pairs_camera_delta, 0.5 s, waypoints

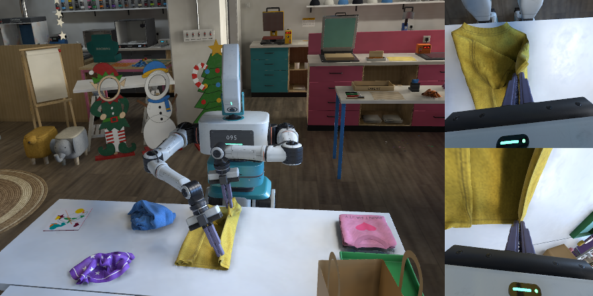R -9 392 1545, 42 91 -6, 89 -42 -16, 3. L 30 251 1815, 17 93 34, 98 -12 -15, 5. Base. Camera 1725, -4 -93 -35

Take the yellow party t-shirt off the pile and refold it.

R: position x=-19 y=+13 z=+7 rotation rx=+3.4 ry=+0.7 rz=-10.1 grip=+3 | L: position x=-36 y=+33 z=+19 rotation rx=-1.5 ry=-1.6 rz=-3.8 grip=+2 | base forward=-1 left=+0 turn_left=+0.0
